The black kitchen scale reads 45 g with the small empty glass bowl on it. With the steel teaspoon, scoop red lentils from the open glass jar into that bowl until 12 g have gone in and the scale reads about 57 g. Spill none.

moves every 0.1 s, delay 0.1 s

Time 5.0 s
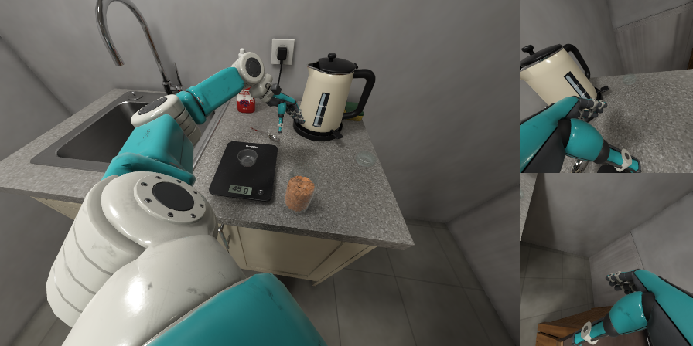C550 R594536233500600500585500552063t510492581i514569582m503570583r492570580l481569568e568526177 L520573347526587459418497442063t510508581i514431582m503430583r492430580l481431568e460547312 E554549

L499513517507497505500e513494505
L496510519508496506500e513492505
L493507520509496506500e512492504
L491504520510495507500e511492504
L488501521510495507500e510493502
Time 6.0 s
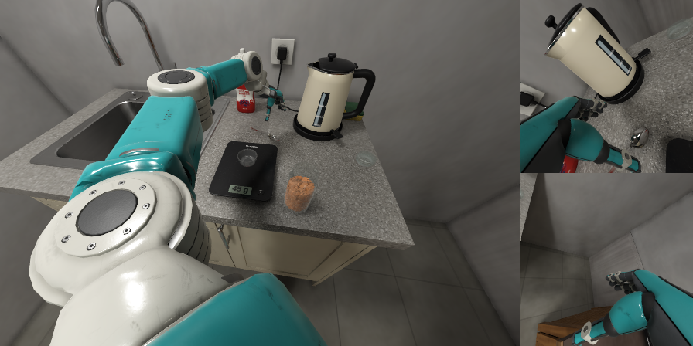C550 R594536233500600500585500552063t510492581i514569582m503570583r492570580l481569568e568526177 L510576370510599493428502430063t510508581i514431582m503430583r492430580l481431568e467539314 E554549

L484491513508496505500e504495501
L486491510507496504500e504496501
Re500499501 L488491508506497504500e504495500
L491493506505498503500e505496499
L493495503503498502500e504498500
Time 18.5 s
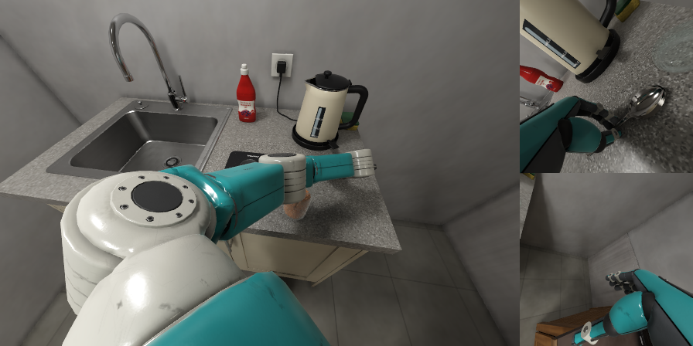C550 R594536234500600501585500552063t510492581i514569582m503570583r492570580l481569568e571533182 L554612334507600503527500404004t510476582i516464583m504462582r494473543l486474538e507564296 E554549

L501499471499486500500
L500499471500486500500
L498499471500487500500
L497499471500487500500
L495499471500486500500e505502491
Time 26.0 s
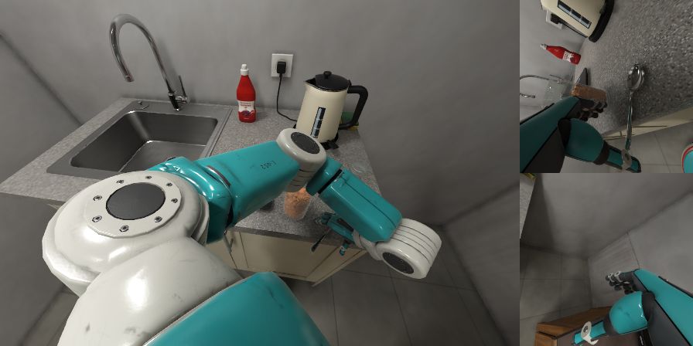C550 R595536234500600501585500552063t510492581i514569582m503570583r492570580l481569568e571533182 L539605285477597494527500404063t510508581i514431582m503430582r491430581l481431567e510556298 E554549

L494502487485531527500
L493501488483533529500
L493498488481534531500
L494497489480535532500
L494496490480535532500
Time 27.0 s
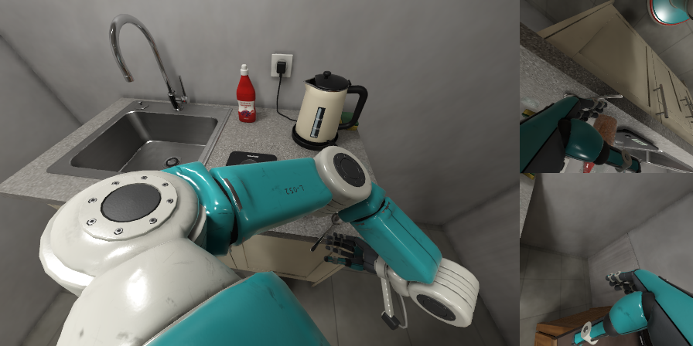C550 R594536234500600501585500552063t510492581i514569582m503570583r492570580l481569568e571533182 L533600275410520538463418455063t510508581i514431582m503430582r491430581l481431567e522554284 E554549

L501493496482524524500
L501494497484521522500
L501494498486518519500
L501495498488515516500
L500496499490511512500
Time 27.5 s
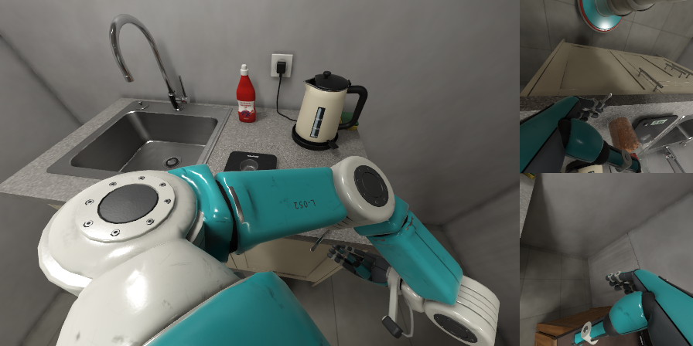C550 R594536234500600501585500552063t510492581i514569582m503570583r492570580l481569568e571533182 L535596274424502565487402488063t510508581i514431582m503430582r491430581l481431567e524553279 E554549

L499497499493508508500
L499498500496505505500
hold
hold
hold
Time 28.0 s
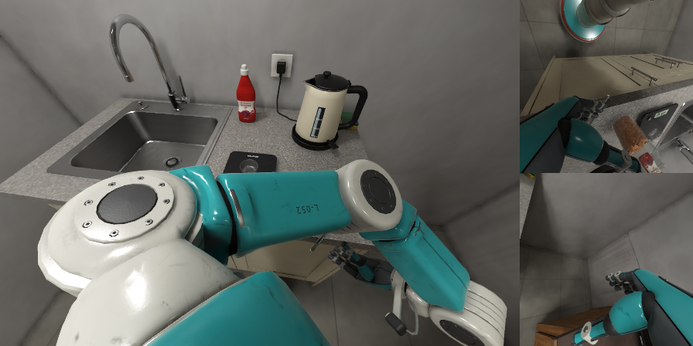C550 R594536234500600501585500552063t510492581i514569582m503570583r492570580l481569568e571533182 L536596274431500572498400498063t510508581i514431582m503430582r491430581l481431567e525552277 E554549

hold
hold
L497499500
hold
hold
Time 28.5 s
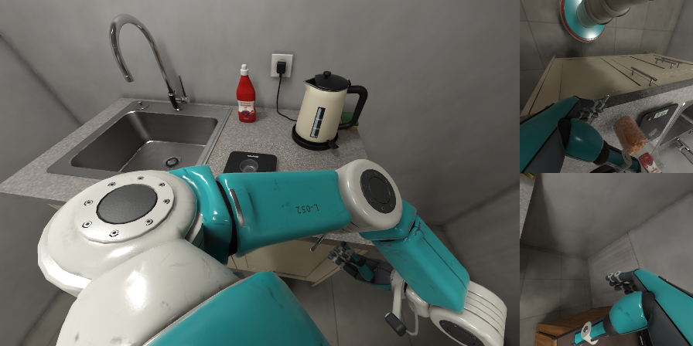C550 R594536234500600501585500552063t510492581i514569582m503570583r492570580l481569568e571533182 L536595274431500572498400498063t510508581i514431582m503430582r491430581l481431567e525552277 E554549

hold
L498514504t500486501i500511501m500513501r500511500l500509504
L497528507
L496531508500500499500t500488500i500512500m500512500r500511499l500509504e494525491
L496528507t500491499i500509499m500511499r500511499l501509501e492525491
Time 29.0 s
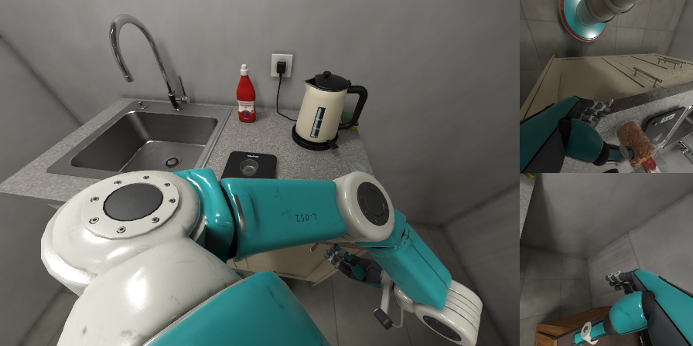C550 R594536234500600501585500552063t510492581i514569582m503570583r492570580l481569568e571533183 L535605276431500572497400498043t510495582i514442583m503442583r491441580l481440571e523559275 E554549

L496524507t500496500i500510500r500511500e493521489
L496519506t500493500i500505500m500505500r500505500e495516489
L495515504t500499500i500501500m499500500r500504500l500505500e496512492
L494511503t500494499i500502499m500501500e497509494
L494507504t500498500i500502500m500503500e497506498
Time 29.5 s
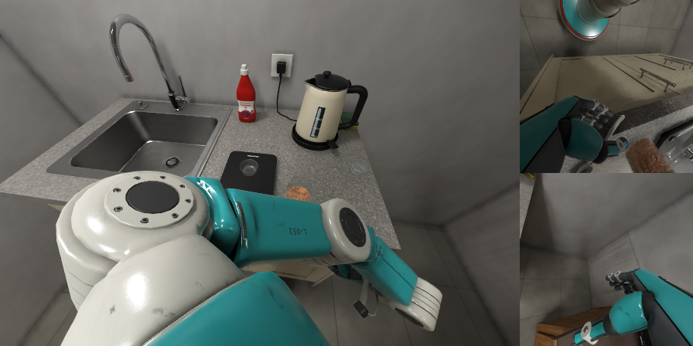C550 R594536234500600501585500552063t510492581i514569582m503570583r492570580l481569568e571533183 L534614279431500572497400497029t510488582i514450583m502449583r491451580l482449572e521566272 E554549

L494503504t500495500i500504500m500502500e497503501
L493500504t500496500i500503500e497503506
L493499505t500501500i499500500m500501500
L493499505t500502500i500499500
L493499505
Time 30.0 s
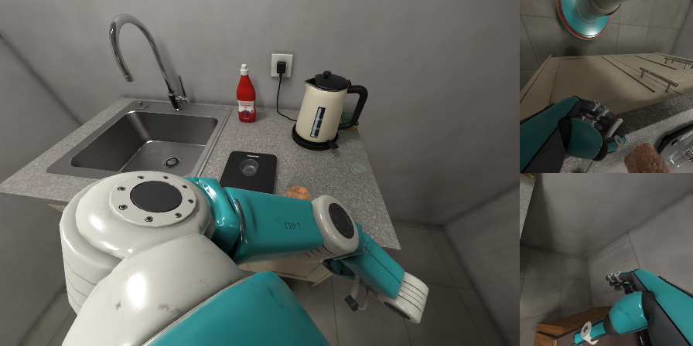C550 R594536234500600501585500552063t510492581i514569582m503570583r492570580l481569568e571533183 L532616281431500572497400498022t510484582i514453583m503452583r491452580l482451572e519568274 E554549

hold
L497498501
hold
hold
hold
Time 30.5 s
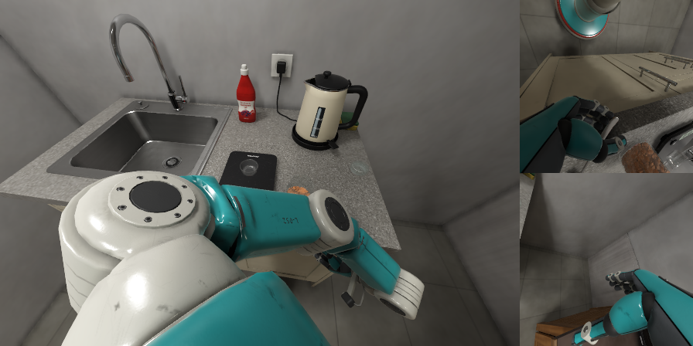C550 R594536234500600501585500552063t510492581i514569582m503570583r492570580l481569568e571533182 L531616282431500572497400498023t510486582i514453583m503452583r491452580l482451572e518568277 E554549

L498500500500501500500t500495500i500505500m500505500r500505500l500504500
L498500500500503500500e498504498
Li500505500m500505500r500505500l500505500
Lt500496500i500505500m500505500r500505500l500505500
Lt500496500i500505500m500505500r500505500l500505500
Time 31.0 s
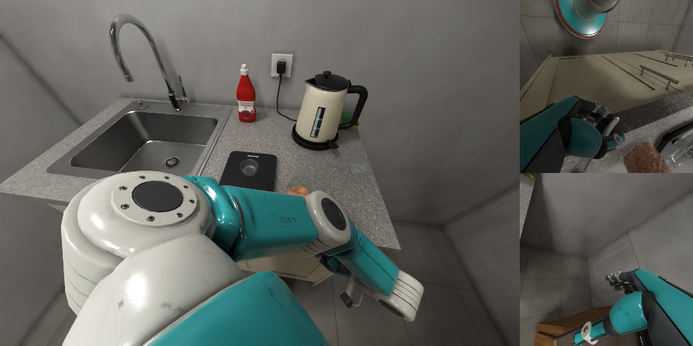C550 R594536234500600501585500552063t510492581i514569582m503570583r492570580l481569568e571533182 L531616282433500574497400498014t510481582i514458583m503458583r491457580l482455572e517569277 E554549

Lt500496500i500505500m500505500r500505500l500505500
Lt500496500i500506500m500505500r501505500l500505500
Lt500496500i500506500m500505500r501505500l500505500
Lt500496500i500505499m500505500r500505500l500505500
Lt500495500l500504500
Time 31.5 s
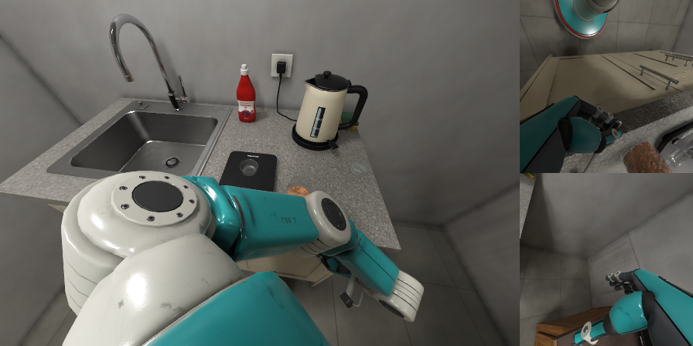C550 R594536234500600501585500552063t510492581i514569582m503570583r492570580l481569568e571533182 L531616282433500574497400498001t510476582i514465583m503465583r492465580l482463572e517569277 E554549

Lt500494498i499503499m500501499r500506500l501506500
Lt501488495i499505498m500502498
Lt502484493i499508497m500503498r501503499
Lt502486493m500503498r501504498
Lt501486494i499510496m501504498
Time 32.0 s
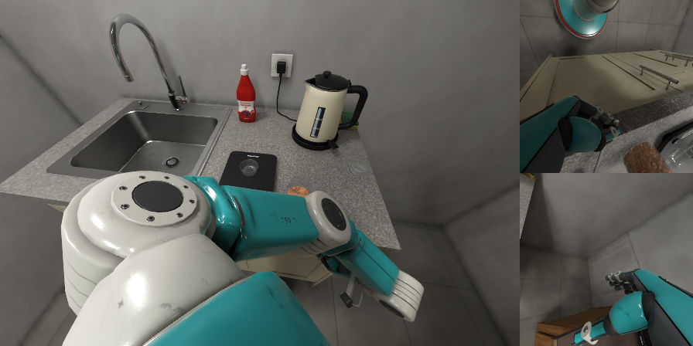C550 R594536234500600501585500552063t510492581i514569582m503570583r492570580l481569568e571533182 L531616282433500574497400498000t510474582i514466583m502466583r492469581l482470572e517569277 E554549

hold
Lt501487495
hold
hold
hold
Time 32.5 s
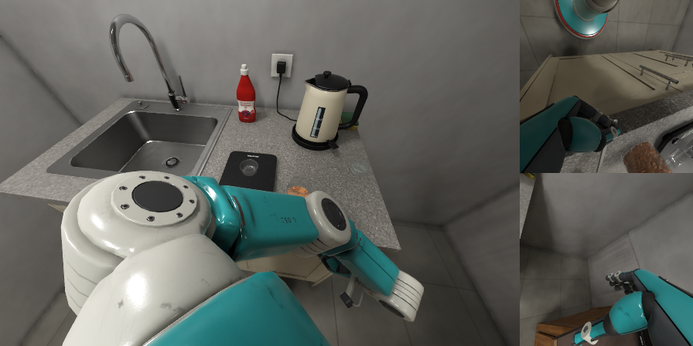C550 R594536234500600501585500552063t510492581i514569582m503570583r492570580l481569568e571533182 L531616282433500574497400498000t510474582i511467583m503467582r492470580l483470572e517569277 E554549

hold
hold
hold
hold
Lt500493498i501506498m500501500r500501500
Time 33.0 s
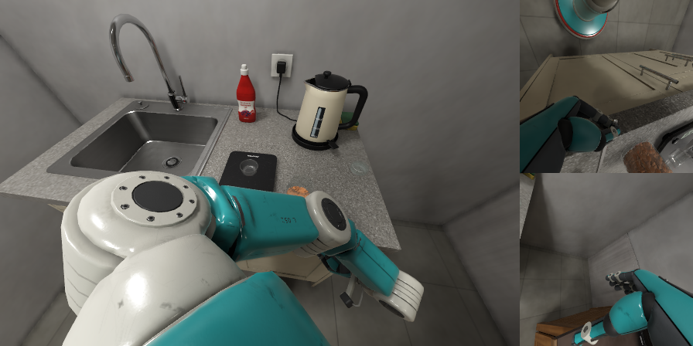C550 R594536234500600501585500552063t510492581i514569582m503570583r492570580l481569568e571533182 L531616282433500574497400498000t510474582i511467583m503467582r492470580l483470572e517569277 E554549

Lt499500500i500501500m500501500r500501500
Lt500502500i499498500m500498500r500498500l499497500
Lt500503499i499495500m500496499r500496500
Lt500508499i498487500m500491500r501487499l499491500
Lt500509499i500487500m500490500r501487499l500486500
